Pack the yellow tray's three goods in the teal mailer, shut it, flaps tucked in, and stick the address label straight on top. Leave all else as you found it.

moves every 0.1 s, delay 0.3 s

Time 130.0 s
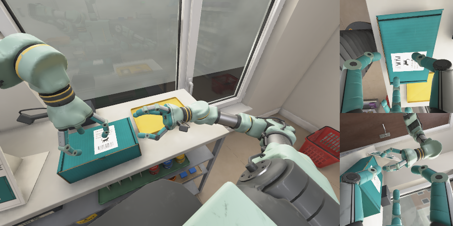C541 R475573324409484462484429568075t500454647i539523646m461523647e596591326 L434579309499600502423498564076t500546646i540477646m460477646e394514253

L480480469499508500500
L489489483
hold
hold
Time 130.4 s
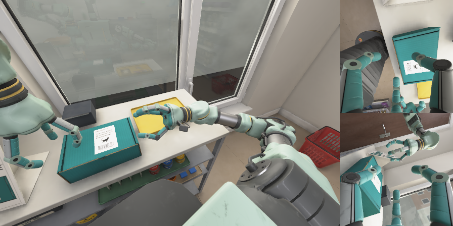C541 R475573324409484462484429568076t500454647i539523646m461523647e596591326 L424570295500600501432500573076t500546646i540477646m460477646e386509237

hold
hold
hold
hold
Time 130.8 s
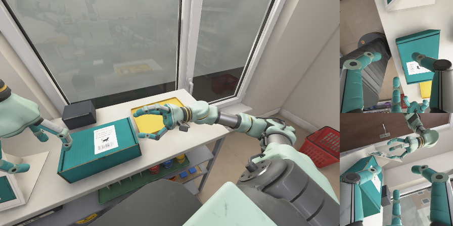C541 R475573324409484462484429569076t500454647i539523646m461523647e596591326 L423569293500600500434500575076t500546646i540477646m460477646e385508233

hold
hold
hold
hold
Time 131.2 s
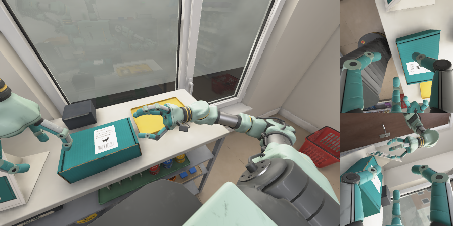C541 R475573324409484462484429568076t500454647i539523646m461523647e596591326 L423569293500600500434500575076t500546646i540477646m460477646e385508233

hold
hold
hold
hold
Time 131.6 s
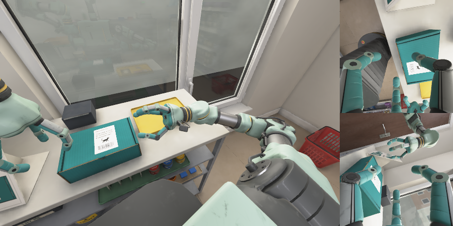C541 R475573324409484462484429568076t500454647i539523646m461523647e596591326 L423569293500600500434500575076t500546646i540477646m460477646e385508233

done
